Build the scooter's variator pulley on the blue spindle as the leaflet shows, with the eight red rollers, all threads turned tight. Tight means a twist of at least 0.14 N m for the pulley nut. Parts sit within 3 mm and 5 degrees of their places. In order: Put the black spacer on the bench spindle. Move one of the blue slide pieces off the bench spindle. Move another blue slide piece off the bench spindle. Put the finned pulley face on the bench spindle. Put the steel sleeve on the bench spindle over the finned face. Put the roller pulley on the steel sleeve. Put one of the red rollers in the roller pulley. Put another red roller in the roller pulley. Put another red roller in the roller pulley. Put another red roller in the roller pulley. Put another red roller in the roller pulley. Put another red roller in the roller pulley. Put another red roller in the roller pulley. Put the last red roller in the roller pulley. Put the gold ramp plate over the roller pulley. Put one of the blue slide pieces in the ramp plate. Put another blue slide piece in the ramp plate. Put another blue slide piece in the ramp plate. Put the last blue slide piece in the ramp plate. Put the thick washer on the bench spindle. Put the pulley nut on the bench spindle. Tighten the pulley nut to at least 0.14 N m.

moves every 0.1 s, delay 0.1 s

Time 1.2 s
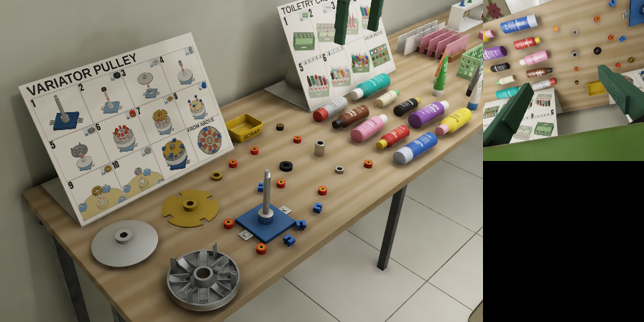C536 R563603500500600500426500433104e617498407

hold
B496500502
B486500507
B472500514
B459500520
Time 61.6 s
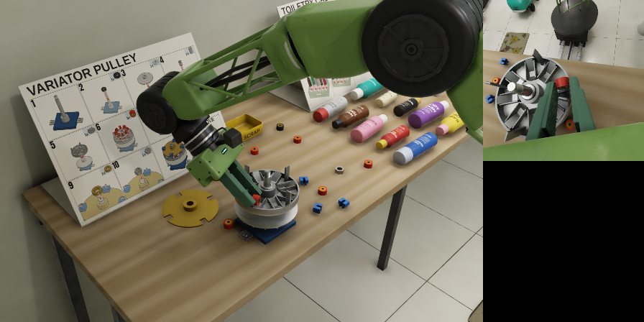C536 R511657424564571470458500409023e556559388

hold
R500499500
R500491500
R499482499500499500500
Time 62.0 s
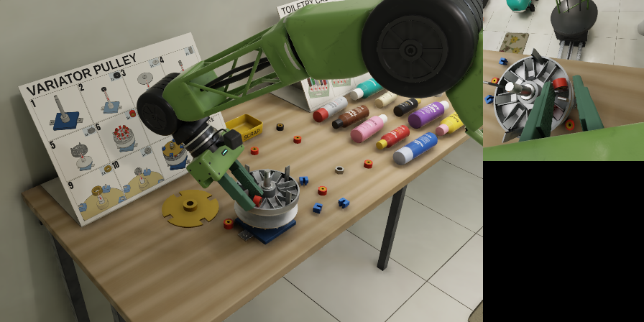C536 R510657424564571470458500409029e556559388

R492475492499495499500
R483476484499490497500
R477486484499484495500
R476500491498480493500
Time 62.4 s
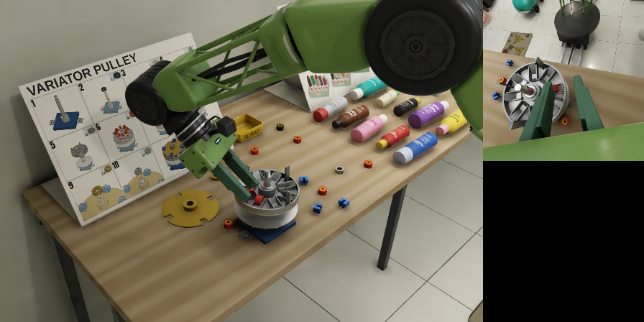C536 R507648421567569475465500406029e555556383

R479520507498478492500
R484533521499477492500
R489540530500478493500
R491541531501481494500
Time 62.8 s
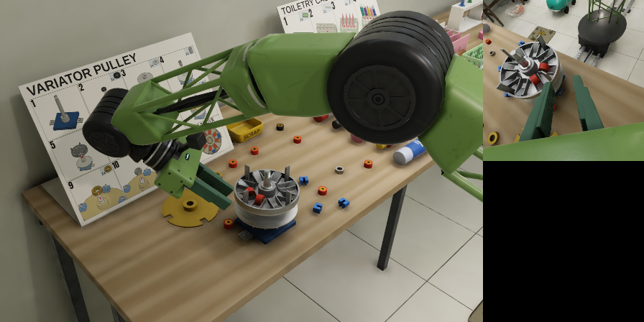C536 R498654423579561496495500400029e544570377

R495538527501484495500
R498533521501488496500
R502523513501493498500
R504516507500497499500
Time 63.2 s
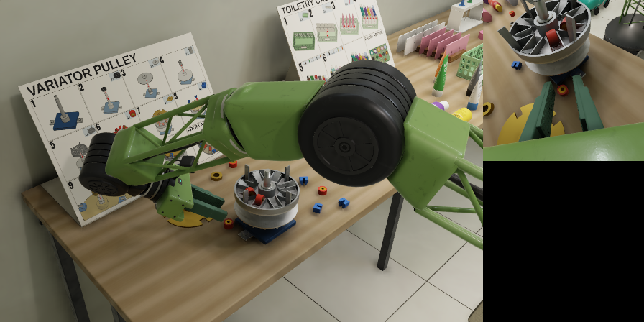C536 R496669433582555515518500402029e537585378

R503507502
hold
hold
hold
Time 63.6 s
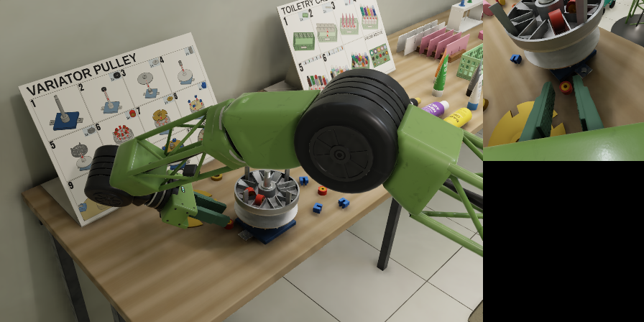C536 R497674435582554517521499402029e537587379

R503506501
R506511501
R506512501
R505510501500500500481
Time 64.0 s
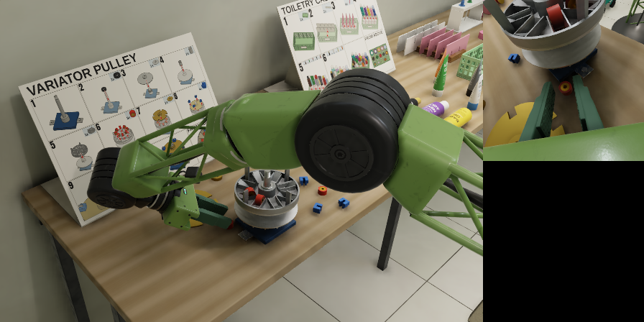C536 R498676436582554517521500402029e537587379

hold
R501502500
hold
R500499500
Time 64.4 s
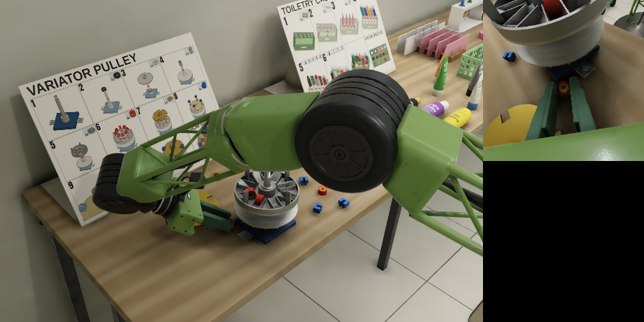C536 R499678436582554517521500402019e537587380

R499493500
R497487500
R488486499500499502500
R480489499499497504500
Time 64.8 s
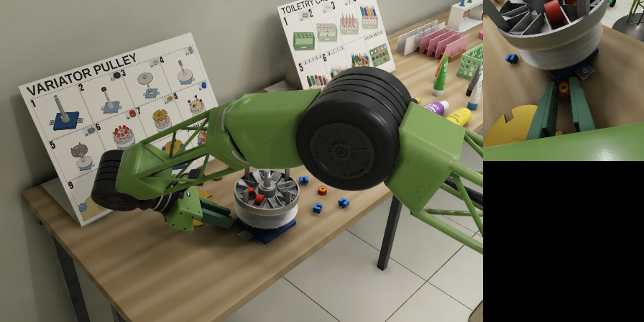C536 R499676436582555517521500402019e537586380

R483488499497493511500
R491485501495489518500
R497479502493486523500
R499482502491485524500
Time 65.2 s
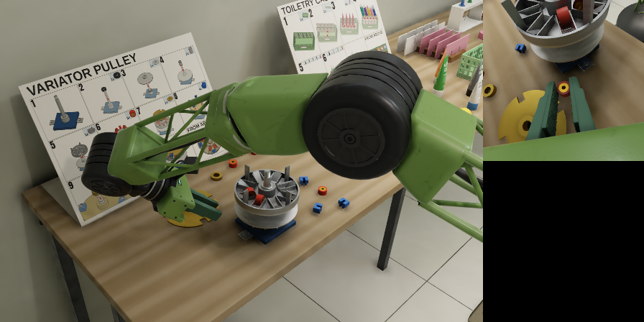C536 R492670436571567522530500405019e540576377

R500481502489485525500
R500478502486484526500
R501476503483482526500
R502477502482483525500
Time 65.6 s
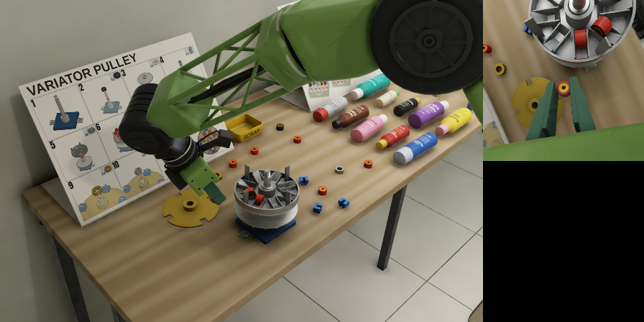C536 R492662436538590522551500414019e557548375

R503480502482484523500
R504484503481485520500
R506487504481485518500
R508491506480485517500
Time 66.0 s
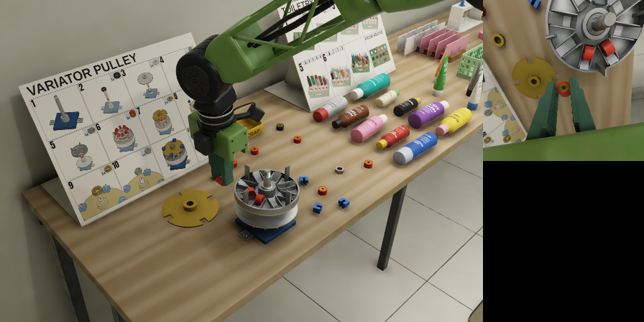C536 R494653437502600502571500429019e574531380

R511493506479485516500
R512496507478485515500
R513500508477485514500
R513506508479487511500
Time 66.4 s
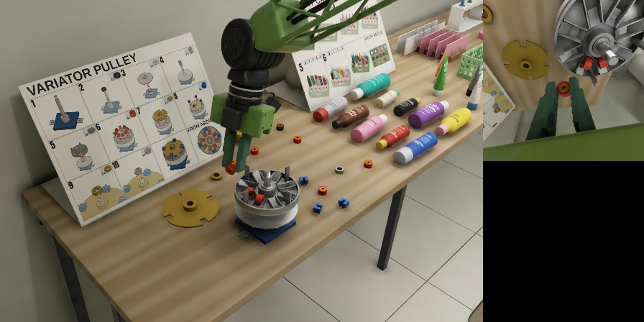C536 R498650440482594472584500446019e584530393

R509510505486491507500
R504511501493496503500
hold
hold
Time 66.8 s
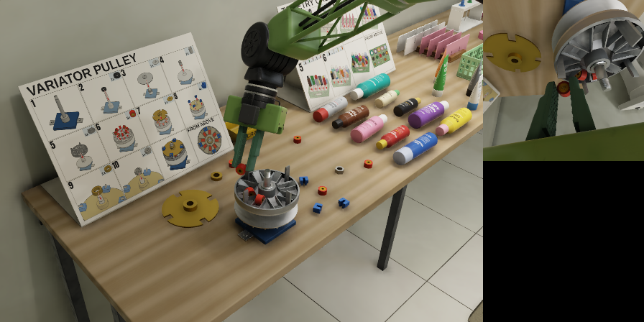C536 R502653442477584451591500458019e586539404

hold
R500501500
hold
hold
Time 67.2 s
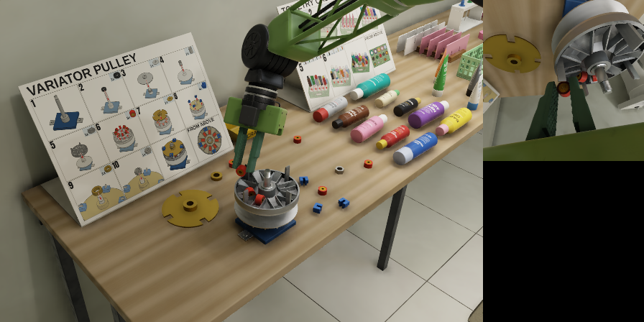C536 R502654442477584450591500458019e586539404

R500503500
R500509500
R500512500
R500510500500500500512
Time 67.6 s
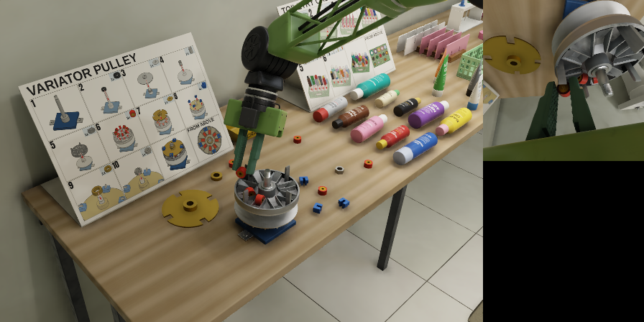C536 R502655442477584450591500458019e585540405

R500506500
hold
hold
hold
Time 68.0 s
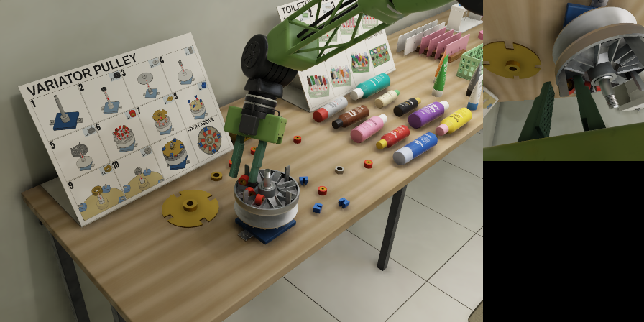C536 R502658442477584450591500458031e584541405

R500494500
R500485500
R500475505506500498500
R499469513514501494497
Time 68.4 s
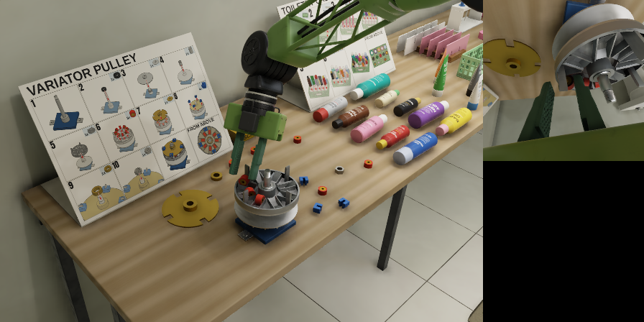C536 R502655442477584450591500458031e585540405

R497471521522502489500
R496481528528503486500
R495495531530503485500
R496506531529503485500
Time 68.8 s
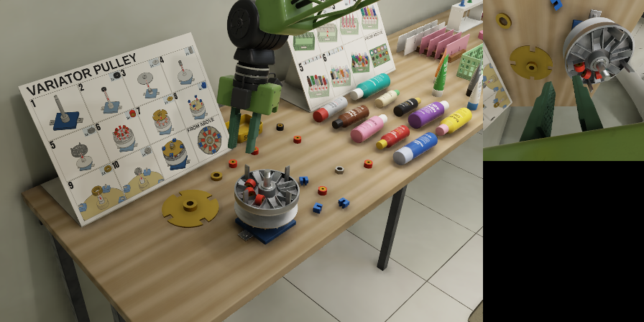C536 R501645450489597477590500455028e585532396

R496516532528503485500
R496524533528502485500
R496527532528502485500
R496529532527503485500
